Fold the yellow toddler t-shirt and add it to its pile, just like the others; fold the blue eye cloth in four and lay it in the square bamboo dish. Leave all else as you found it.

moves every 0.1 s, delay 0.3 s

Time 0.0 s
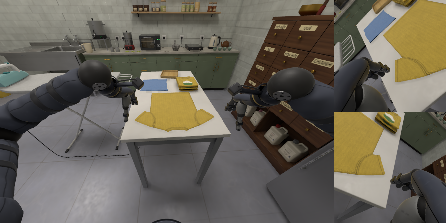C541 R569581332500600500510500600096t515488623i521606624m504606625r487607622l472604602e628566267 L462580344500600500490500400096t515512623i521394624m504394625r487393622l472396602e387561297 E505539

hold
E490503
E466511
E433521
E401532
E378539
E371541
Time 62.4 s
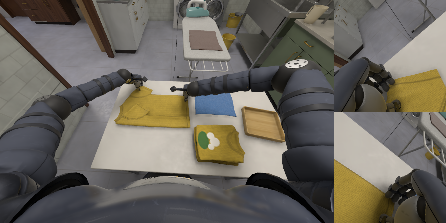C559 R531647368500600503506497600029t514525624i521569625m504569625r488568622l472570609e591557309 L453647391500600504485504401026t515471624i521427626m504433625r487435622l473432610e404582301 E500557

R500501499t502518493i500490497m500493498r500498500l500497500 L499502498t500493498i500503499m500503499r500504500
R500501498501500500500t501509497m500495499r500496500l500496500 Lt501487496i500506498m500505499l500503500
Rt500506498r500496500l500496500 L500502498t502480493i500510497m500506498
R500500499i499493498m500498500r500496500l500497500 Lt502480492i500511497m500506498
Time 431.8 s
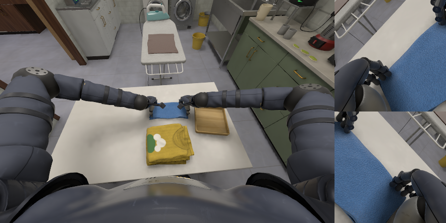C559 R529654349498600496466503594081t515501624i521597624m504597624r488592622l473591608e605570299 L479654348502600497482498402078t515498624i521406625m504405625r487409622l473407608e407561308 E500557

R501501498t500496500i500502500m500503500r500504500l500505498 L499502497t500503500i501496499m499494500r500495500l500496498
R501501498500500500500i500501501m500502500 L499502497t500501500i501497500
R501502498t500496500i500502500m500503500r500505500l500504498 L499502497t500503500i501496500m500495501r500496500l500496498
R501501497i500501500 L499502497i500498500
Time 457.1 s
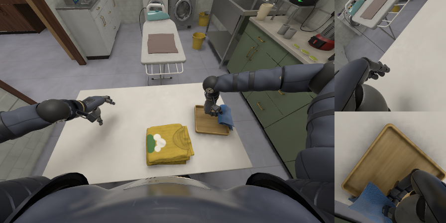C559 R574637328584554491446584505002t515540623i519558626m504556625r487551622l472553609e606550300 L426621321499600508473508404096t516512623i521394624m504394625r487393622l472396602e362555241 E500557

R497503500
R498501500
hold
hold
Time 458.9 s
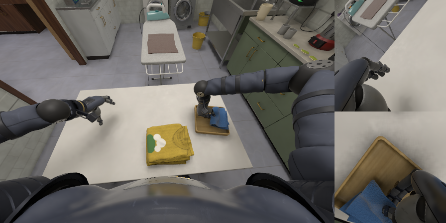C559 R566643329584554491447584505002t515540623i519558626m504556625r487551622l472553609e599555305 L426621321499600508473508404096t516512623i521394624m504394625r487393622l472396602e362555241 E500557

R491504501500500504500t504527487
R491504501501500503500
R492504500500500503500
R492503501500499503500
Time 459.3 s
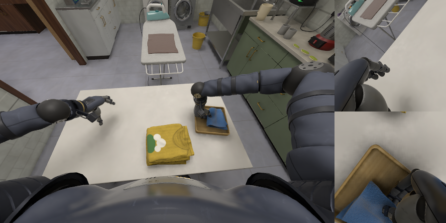C559 R562646329582557492444582506002t515540623i519558626m504556625r487551622l472553609e597557306 L426621321499600508473508404096t516512623i521394624m504394625r487393622l472396602e362555241 E500557

R494503500500500503500
R495503500500500502500
R497502500
Ri501482493
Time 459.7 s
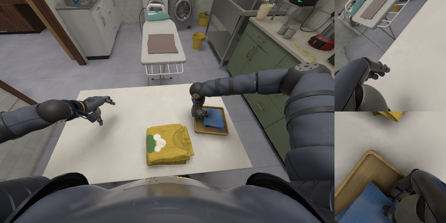C559 R558648330579560492440580506002t515540623i519558626m504556625r487551622l472553609e596558306 L426621321499600508473508404096t516512623i521394624m504394625r487393622l472396602e362555241 E500557

hold
Rl500499500
Rm501492497
hold
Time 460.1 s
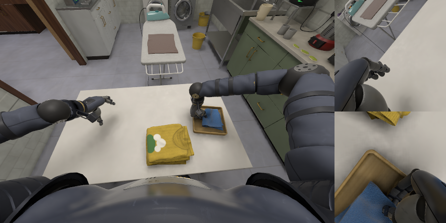C559 R557648330578562492438578506002t515540623i520558626m504556625r487551622l472553609e596559306 L426621321499600508473508404096t516512623i521394624m504394625r487393622l472396602e362555241 E500557

R500500500500500500500
R501498500500500503500t502527487r500499500
R502497499501500506500m500492496
R503497499501500508500t501520491i498486494m500494497r500501500l500501500
R502497500501500508500t499507498i498493498m500498499r500505500l500505500
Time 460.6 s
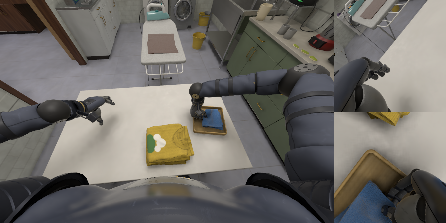C559 R557648329578563492438578506002t517540623i522558626m504556625r487551622l472552609e596559306 L426621321499600508473508404096t516512623i521394624m504394625r487393622l472396602e362555241 E500557

R502497500500500506500t499498501i499499499m500501500r500507500
R501498500500500504500t499495501i499500499m500502500r500507500l501506500
R501499500500500503500t499495501m500502500r500505500l500505500
R502499500500500503500t499495500i499502499m500503500r500504500l500505500
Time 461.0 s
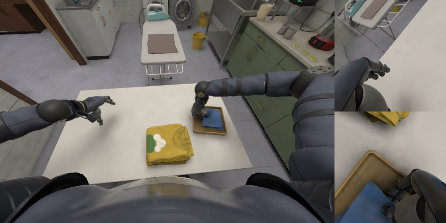C559 R557647329570571493429570507003t516539624i522559626m504557625r487553622l472555609e601558303 L426621322499600508473508404096t516512623i521394624m504394625r487393622l472396602e362555241 E500557

R502498500501500504500t499495500m500503500r500503500l500504500
R502498500501500505500i500503500m500503500r500503500l500504500
R502498500500500505500t500498500i500503501m500503500r500504500l500504500
R501499499500500505500t500498500i500504501m500504500r500504500l500504500
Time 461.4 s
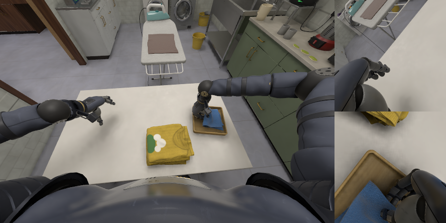C559 R558647329567574493426567507012t515533625i521560625m504560626r487560621l472562609e605558301 L426621321499600508473508404096t516512623i521394624m504394625r487393622l472396602e362555241 E500557

R501499499501500506500t500497500i500504500m500504500r500504500l500504500
R501499500501500507500
R501500500501500509500t500496500i500504500m500504500r500504500l500504500
R501500500501500510500m500502500
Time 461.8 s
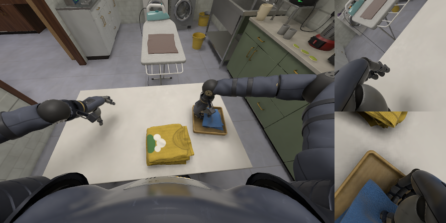C559 R558647329561579494421561508019t515530625i521564626m504564625r487565621l472567609e608558298 L426621321499600508473508404096t516512623i521394624m504394625r487393622l472396602e362555241 E500557

R501500500500500511500t500495500i500505500m500505500r500505500l500505500
R501500500501500511500t500497500i500502500m500502500r500502500l500502500
R500501500501500511500t500495500i500505500m500505500r500505500l500505500e512500488
R499501499501500511500t501497500i500502500m500502500r500502500l500502500
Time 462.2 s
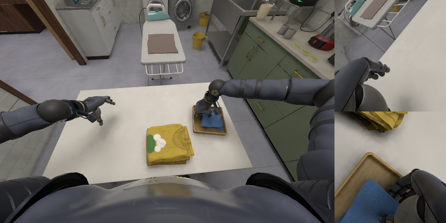C559 R558647329549587495414550508028t515526625i521568626m504568626r487569622l472571609e614559293 L426621321499600508473508404096t516512623i521394624m504394625r487393622l472396602e362555241 E500557

R498500500501500510500t501496500i500504500m500504500r500504500l500504500
R497500500500500509500
R497501500500500508500t500497500i500503500m500503500r500503500l500503500
R497500501501500508500t500497500i500502500m500502500r500502500l500502500
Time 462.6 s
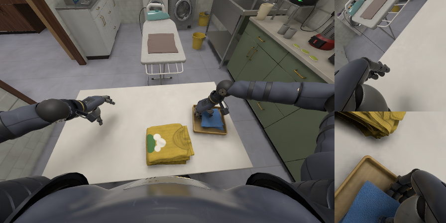C559 R557646329534594497407535509037t515521625i521573626m504573626r487573622l472575609e619559288 L426621321499600508473508404096t516512623i521394624m504394625r487393622l472396602e362555241 E500557

R498498501501501507500
R499497500500501506500r500501500
R500494500501500505500
R500490500501500504500
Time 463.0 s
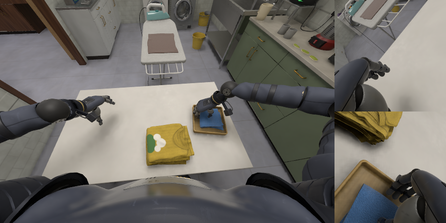C559 R555646330523597498403523509044t515518625i521576626m504576626r487577622l472579609e621561284 L426621321499600508473508404096t516512623i521394624m504394625r487393622l472396602e362555241 E500557

R500488499500500503500
R501487500500500503500
R500488500500500503500
R501489500500500502500
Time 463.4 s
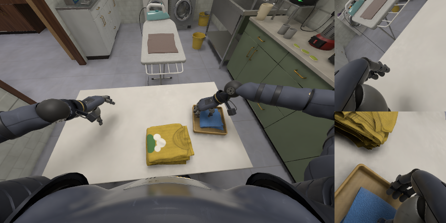C559 R555643330516599499402516510045t515517625i521576626m504576626r487577622l472579609e624561281 L426621321499600508473508404096t516512623i521394624m504394625r487393622l472396602e362555241 E500557

R502490501500500502500
R503491502500500503500
R503493503500500503500
R504493503500500502500
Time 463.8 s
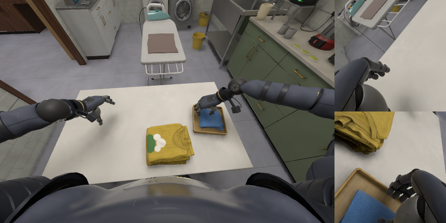C559 R555638330512599499401512510045t515517625i521576626m504576626r487577622l472579609e625560279 L426621321499600508473508404096t516512623i521394624m504394625r487393622l472396602e362555241 E500557

R504493503500500502500
R503494503
R503495502500500501500
R503496502500500501500
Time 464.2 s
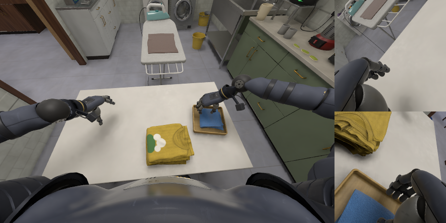C559 R556635331509600499401509510045t515517625i521576626m504576626r487577622l472579609e627560277 L426621321499600508473508404096t516512623i521394624m504394625r487393622l472396602e362555241 E500557

hold
R500499500
hold
hold
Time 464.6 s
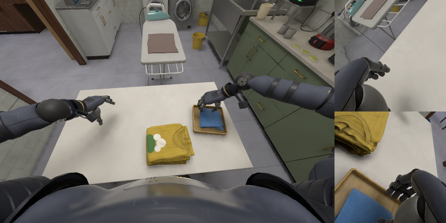C559 R557633332507600499401507510045t515517625i521576626m504576626r487577622l472579609e627559276 L426621321499600508473508404096t516512623i521394624m504394625r487393622l472396602e362555241 E500557

R501501502
R503502504499500499500
R504503505
R504503506498500498500
R505504507498500498500
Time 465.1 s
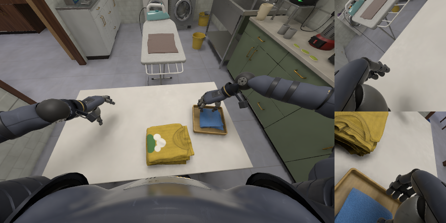C559 R558633332507600499401507510045t515517625i521576626m504576626r487577622l472579609e627560276 L426621321499600508473508404096t516512623i521394624m504394625r487393622l472396602e362555241 E500557

R505505508498500498500e494498509
R505506507498500498500
R505506507498500497500
R505508506497500497500
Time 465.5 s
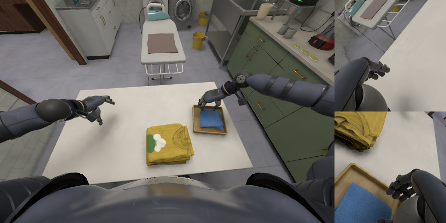C559 R560635335509599496401510510045t515517625i521576626m504576626r487577622l472579609e626560278 L426621321499600508474508404096t516512623i521394624m504394625r487393622l472396602e362555241 E500557

R504508506497500497500
R504509504498500497500
R504509503498500497500
R503509501
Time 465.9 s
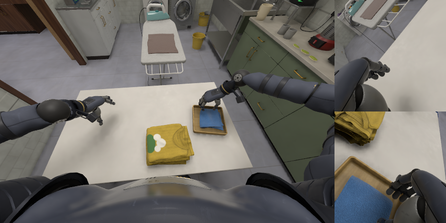C559 R562638338513599492401514509045t515517625i521576626m504576626r487577622l472579609e623560282 L426621321499600508473508404096t516512623i521394624m504394625r487393622l472396602e362555241 E500557

R503510501
R502511500
R502510500
R502508500
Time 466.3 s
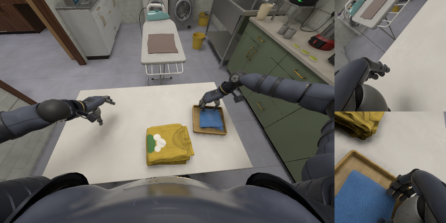C559 R564642339516598490402517509045t515517625i521576626m504576626r487577622l472579609e621562284 L426621321499600508473508404096t516512623i521394624m504394625r487393622l472396602e362555241 E500557

R502508500
R502507500
R502506500
R502505500m500501500
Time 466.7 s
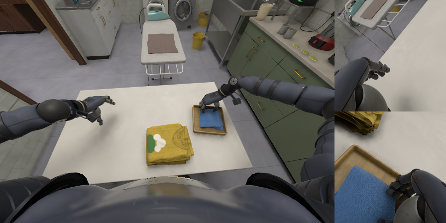C559 R565646339516598490402517509045t515517625i521576626m504576626r487577622l472579609e621564285 L426621321499600508473508404096t516512623i521394624m504394625r487393622l472396602e362555241 E500557

R502505499
R502504499
R502504499
hold
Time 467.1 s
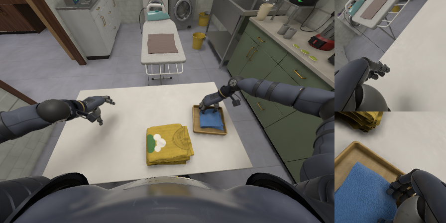C559 R565649339516598490402517509045t515517625i521577626m504576625r487577622l472579609e620565285 L426621321499600508473508404096t516512623i521394624m504394625r487393622l472396602e362555241 E500557

hold
Ri501500500m500501500
hold
Ri501500499
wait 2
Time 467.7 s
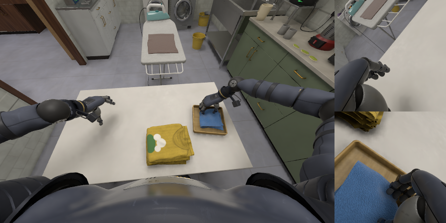C559 R566649339516598490402517509045t515517625i521577625m504577625r487577622l472579609e621566285 L426621321499600508473508404096t516512623i521394624m504394625r487393622l472396602e362555241 E500557

R501501500i500499500m500501501
R500499500
R500497499
R500496499i499499501
R500494500
R500492500
R500489500
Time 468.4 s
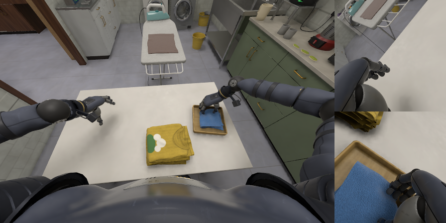C559 R566649339516598490402517509045t515517625i521577625m504577625r487577622l472579609e621565284 L426621321499600508473508404096t516512623i521394624m504394625r487393622l472396602e362555241 E500557

R500488500t500499500i500502500m500501500r500501500l500502500e502492499
R500487500500500501500e503490498
R501486499501500501500t500497500i500504500m500502500r500503500l500503500e504494496
R502484498502500502500e506494493
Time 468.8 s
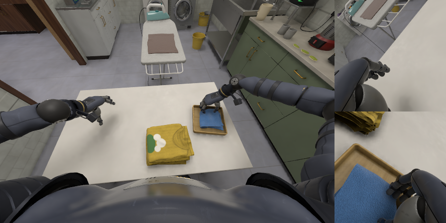C559 R566645339516598490402517509045t515517625i521576626m504578626r487577622l472579609e621564284 L426621321499600508473508404096t516512623i521394624m504394625r487393622l472396602e362555241 E500557

R504483496502500502500t500497500i500503500m500503500r500503500l500503500
R505483495502500502500t500497500r500503500
R505483494502500502500t500496500i500503500m500503500r500503500l500503500
R506483494501500502500
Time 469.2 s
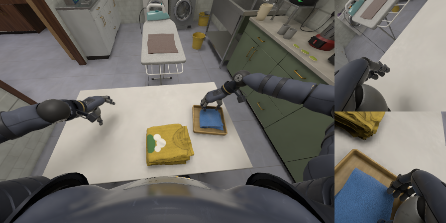C559 R566640338515599491402515509050t515515625i521580626m504579626r487580622l472582609e623561282 L426621321499600508473508404096t516512623i521394624m504394625r487393622l472396602e362555241 E500557

R506484494501500502500i500502500m500503500r500502500l501502500
R504486495501500502500t500499500r500502500
R504490496501500501500t500499500
R502495498
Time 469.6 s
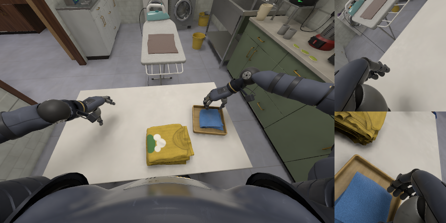C559 R568632336512599494401512510057t515511625i521583626m504583626r487583622l472586609e627559277 L426621321499600508473508404096t516512623i521394624m504394625r487393622l472396602e362555241 E500557

hold
R500500500
hold
R500499500t500499500i500502500m500501500r500501500l500501500
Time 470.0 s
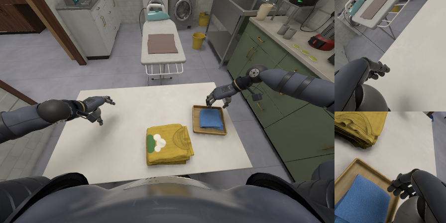C559 R569628335510599496401510510060t515510625i521584626m504585626r487585622l473587609e629557273 L426621322499600508473508404096t516512623i521394624m504394625r487393622l472396602e362555241 E500557

R502497499500502501500
R505494498501503501500t500497500i500503500m500503500r500503500l500502500
R507492497501505501500m500502500l500502500
R508491496501506502500t500496500i500504500m500504500r500504500l500503499
R509490496501506502500
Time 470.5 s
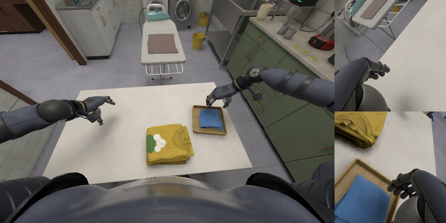C559 R570627334510599495401510511061t515509625i521585626m504585626r487585622l473588609e629557273 L426621321499600508473508404096t516512623i521394624m504394625r487393622l472396602e362555241 E500557

R510489496501507502500t500495500i500505500m500504500r500504500l500505498
R511488495501508502500m500503500
R512487494501509502500t500495500i500504500m500505500r500505500l499506498
R512487493501509502500t500496500i500503500l499505498
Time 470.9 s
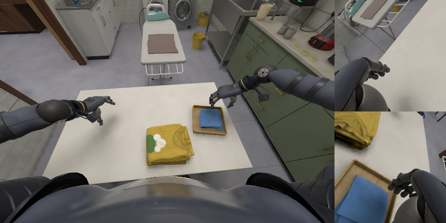C559 R573624333507600496402508519069t515505625i521589626m504589626r487589622l473589609e632556267 L426621321499600508473508404096t516512623i521394624m504394625r487393622l472396602e362555241 E500557

R512487492502509502500t500495500i500505500m500505500r500505500l499506497
R512487492502510502500t500496500m500504500r500504500
R512488492501510502500t500495500i500504500m500505500r500505500l500506497
R512489491501510502500
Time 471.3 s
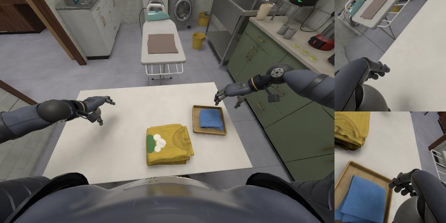C559 R578618331504600498405504531080t515499625i521594626m504594626r487595622l473594607e635555258 L426621321499600508473508404096t516512623i521394624m504394625r487393622l472396602e362555241 E500557

R512490491502511502500t500497500i500503500m500503500r500503500l499506497
R512490491502511501500l499504498
R511490490502510501500t500498500i500502500m500502500r501503500l499504498
R510491490502510501500
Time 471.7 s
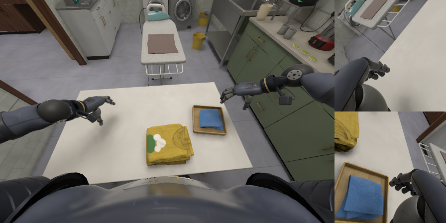C559 R583613327500600500411501545092t515493625i521600626m504600626r487600622l473597606e638554248 L426621321499600508473508404096t516512623i521394624m504394625r487393622l472396602e362555241 E500557

R510492490502510501500t501498499i500502499m500503499r500502500l499504498
R509492490502509500500m500502500
R508493491502509500500t500499500i500504499m500502500r500502500
R508494491502508501500t500499500l500501499e498503480
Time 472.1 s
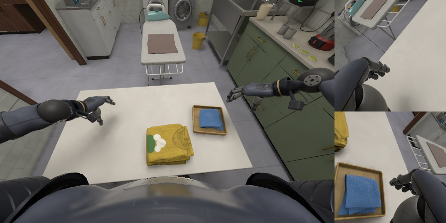C559 R588609323499600503419497559096t514491624i521601626m504602626r488603622l472600605e639553237 L426621321499600508473508404096t516512623i521394624m504394625r487393622l472396602e362555241 E500557

R507495491501508501500i500505499m500502500r500502500l500501499e498503481
R506496492501507500500e497502483
R505497493501506500500t500498500i500502500l500503498e498501485
R504498494501505500500
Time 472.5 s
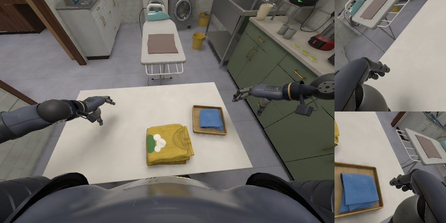C559 R591605319499600507428495569096t515490624i521602625m504605625r488606622l472603603e639553227 L426621321499600508473508404096t516512623i521394624m504394625r487393622l472396602e362555241 E500557

R504498495501504500500
hold
hold
hold
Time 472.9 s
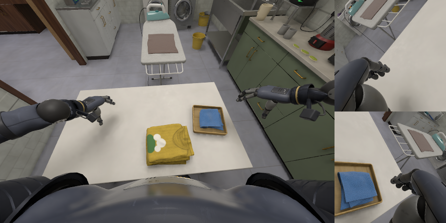C559 R594604316499600508435493575096t515487623i521605624m504606625r487607622l473601604e638554221 L426621322499600508473508404096t516512623i521394624m504394625r487393622l472396602e362555241 E500557

hold
hold
hold
hold
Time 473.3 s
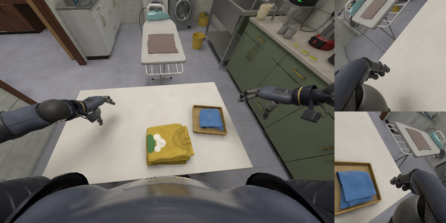C559 R594604315499600509436493576096t515488623i521604625m504606625r487607622l473601604e638554219 L426621321499600508473508404096t516512623i521394624m504394625r487393622l472396602e362555241 E500557

hold
hold
hold
hold
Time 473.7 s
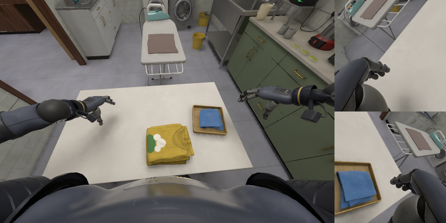C559 R594604315499600509436493576096t515488623i521604625m504606625r487607622l473601604e638554220 L426621321499600508473508404096t516512623i521394624m504394625r487393622l472396602e362555241 E500557

hold
hold
hold
hold
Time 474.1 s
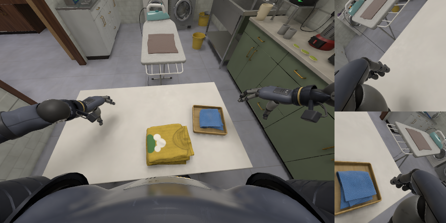C559 R594604315499600509436493576096t515488623i521604625m504606625r487607622l473601604e638554219 L426621321499600508473508404096t516512623i521394624m504394625r487393622l472396602e362555241 E500557

done
